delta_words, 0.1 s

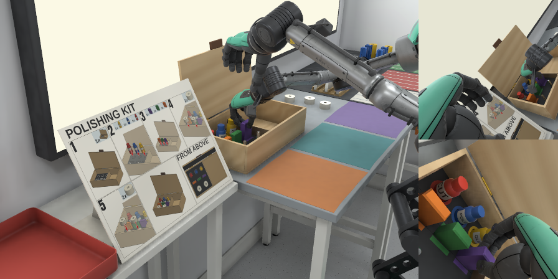R 111 558 1320, 17 90 40, -84 -7 53, 11, tips 15 34 125, 23 60 125, 6 59 126, -10 43 56, -22 42 51. L 86 299 967, -10 93 35, 26 36 -89, 51, tips 15 -14 125, 21 -80 125, 4 -80 125, -12 -81 122, -28 -83 110. Base. Camera 1439, 0 42 91, 100 0 0

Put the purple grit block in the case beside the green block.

R down 3 close 11t501515495i499494498m500493497r500500500l501499500 L right 0 open 1t500500500i500500500m500500500r500500500l500500500 B500500500
